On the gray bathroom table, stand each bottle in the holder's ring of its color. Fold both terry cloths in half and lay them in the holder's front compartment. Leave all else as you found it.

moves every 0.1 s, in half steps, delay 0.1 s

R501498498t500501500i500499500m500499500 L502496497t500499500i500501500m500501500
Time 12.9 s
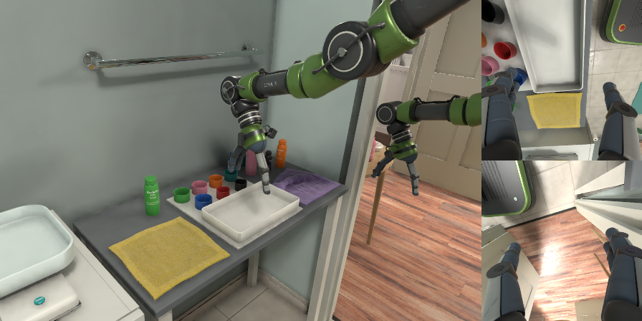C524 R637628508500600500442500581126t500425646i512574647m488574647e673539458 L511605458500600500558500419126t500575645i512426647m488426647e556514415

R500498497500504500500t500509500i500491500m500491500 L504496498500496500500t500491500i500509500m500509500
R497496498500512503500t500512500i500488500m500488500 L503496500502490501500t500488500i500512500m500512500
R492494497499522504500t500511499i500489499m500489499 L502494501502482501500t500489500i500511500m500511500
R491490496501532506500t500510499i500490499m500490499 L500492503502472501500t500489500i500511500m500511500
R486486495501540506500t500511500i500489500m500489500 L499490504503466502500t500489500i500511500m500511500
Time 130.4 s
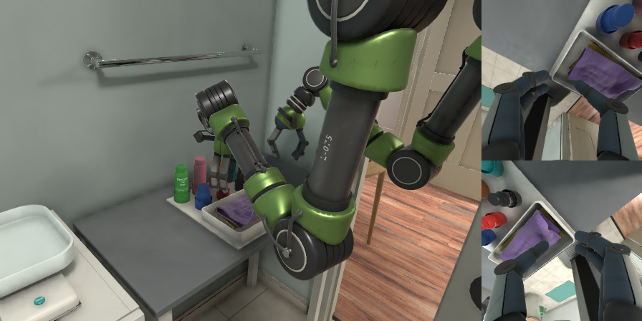C524 R540601494502600500599498516039t500471645i512528646m488528646e611582442 L495601443500600498531502595039t500529646i512472647m488472647e535585365

hold
hold
hold
hold
hold
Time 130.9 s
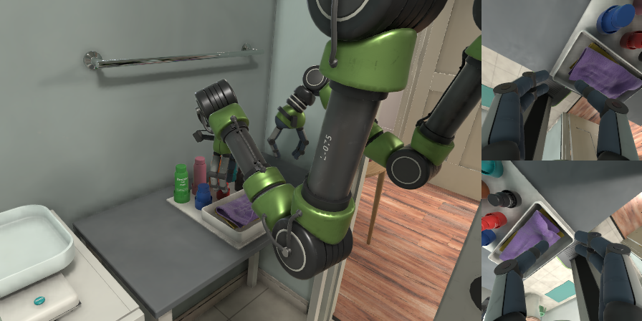C524 R540601494502600500599498516039t500471645i512528646m488528646e611582442 L495601443499600498531502595039t500529646i512472647m488472647e535585365

hold
hold
hold
hold
hold
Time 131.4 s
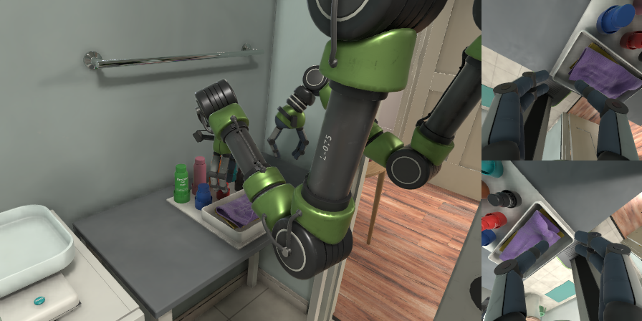C524 R540601494502600500599498516039t500471645i512528646m488528646e611582442 L495601443499600498531502595039t500529646i512472647m488472647e535585365

done
